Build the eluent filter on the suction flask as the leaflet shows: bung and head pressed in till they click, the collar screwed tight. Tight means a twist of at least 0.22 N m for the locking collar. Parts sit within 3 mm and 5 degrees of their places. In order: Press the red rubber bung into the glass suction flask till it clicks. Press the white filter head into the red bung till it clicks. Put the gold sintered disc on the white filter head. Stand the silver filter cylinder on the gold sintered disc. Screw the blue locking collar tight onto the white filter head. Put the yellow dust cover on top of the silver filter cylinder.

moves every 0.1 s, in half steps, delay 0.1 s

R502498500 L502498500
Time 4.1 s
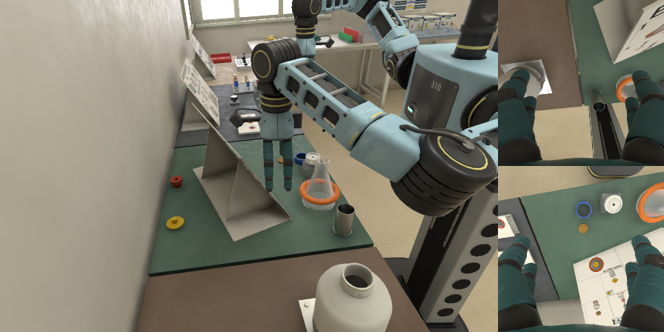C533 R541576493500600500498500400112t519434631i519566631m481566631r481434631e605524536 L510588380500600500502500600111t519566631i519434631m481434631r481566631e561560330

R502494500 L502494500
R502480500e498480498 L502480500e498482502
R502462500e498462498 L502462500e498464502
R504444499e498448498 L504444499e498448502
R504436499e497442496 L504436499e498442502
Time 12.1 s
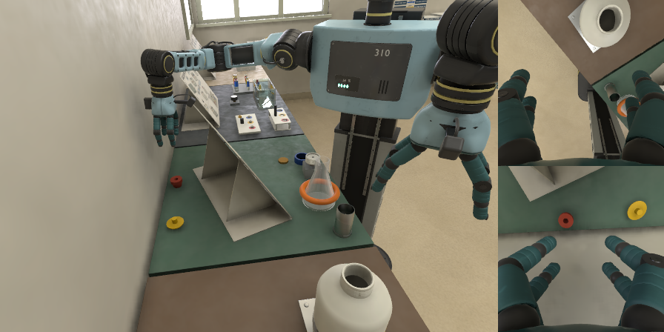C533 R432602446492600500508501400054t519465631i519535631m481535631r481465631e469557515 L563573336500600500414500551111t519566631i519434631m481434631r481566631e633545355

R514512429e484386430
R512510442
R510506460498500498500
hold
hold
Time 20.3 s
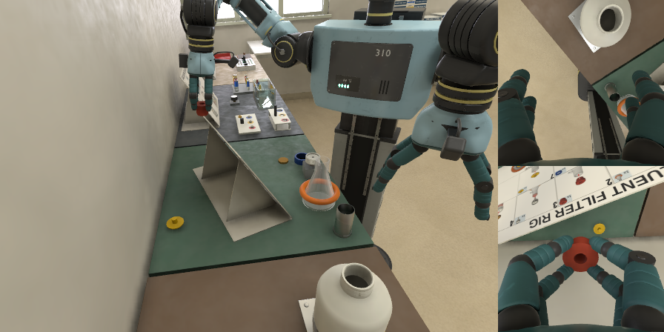C533 R466570432487599499509500400016t520484629i519517630m481515629r481483630e484504508 L564573336500600500414500551111t519566631i519434631m481434631r481566631e633545355

Rt498517492i502469482m502473485r502530483
Rt498514494i502473486m502478489r502526487
Ri502473486m502478489r502526487
Ri502473486m502477489r502527486 B498502497
Ri502473486m502477489r502527486 B493507487
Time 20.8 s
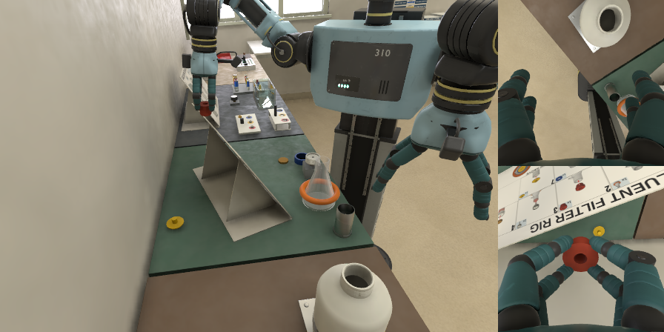C533 R467570432488599499509500400017t520484629i519517630m481515629r481483630e484504508 L564573336500600500414500552111t519566631i519434631m481434631r481566631e633545355

Ri502473486m502477489r502527486 B485515472
Ri502473485m502477488r502527486 B478524459
Ri502473485m502477488r502527486 B472531447
Ri502473485m502477488r502527486 B468536438
Rt497515494i502473485m502477488r502527486 B465540432
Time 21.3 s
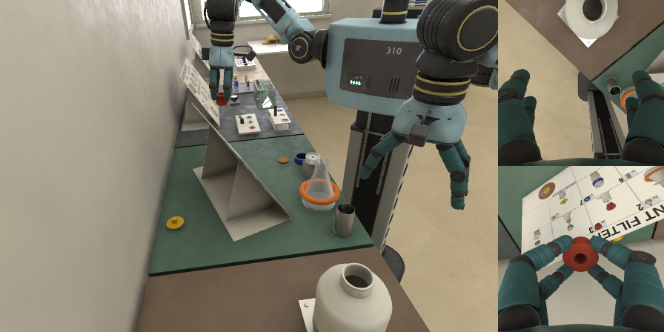C533 R479570453488599501495500400017t520484629i519517630m481515629r481483630e503504523 L561572344500600500423500563111t519566631i519434631m481434631r481566631e632545353

Ri502473485m502477488r502527486 B464542429
Ri502473485m502477488r502527486 B464541429
Ri502473485m503476488r502527486 B465539432
Ri502473485m503476488r502527486 B468536438
Ri503473485m503476488r503527486 B473531447
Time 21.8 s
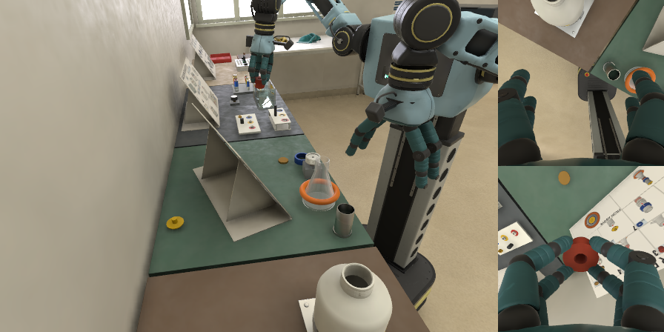C533 R508570486488599504469500405017t520484629i519517630m481516629r481483630e549504547 L558572359500600500442500581111t519566631i519434631m481434631r481566631e629545349

Ri503473485m503476488r503527486 B479524459
Ri503473485m503476488r503527486 B485516472
Ri503473485m503476488r503527486 B493507486
Ri503473485m503476488r503527486
Ri503473485m503476488r503527486
